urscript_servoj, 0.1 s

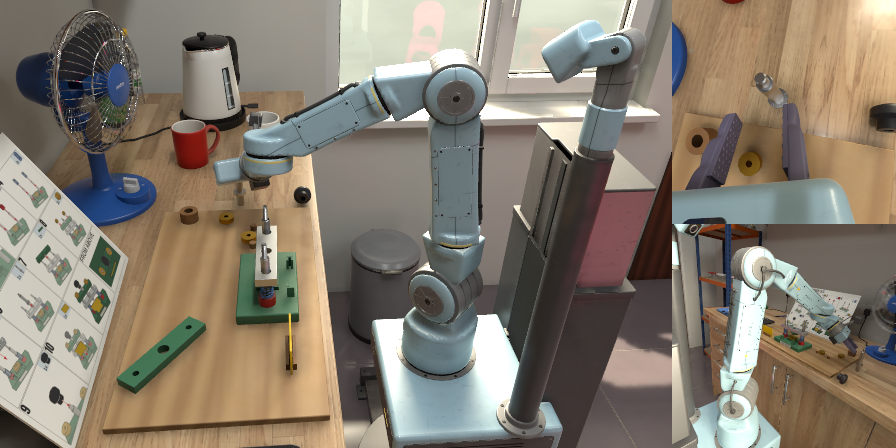R joints 46 -1 38 120 -78 61 -96, 440 -187 88, 25 -74 -63, -95 -32 0, 41. Torso joints 327. Base. Camera 358 889 664, -8 -84 -54, -100 8 1
servoj([0.8006, -0.0110, 0.6629, 2.0949, -1.3588, 1.0660, -1.6802])
rq_move(109)
set_torso([0.327])
set_base([0.000, 0.000, 0.0000])

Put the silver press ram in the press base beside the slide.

servoj([0.8055, 0.0195, 0.6535, 2.1062, -1.3987, 1.0434, -1.6351])
rq_move(134)
set_base([0.000, 0.000, 0.0001])
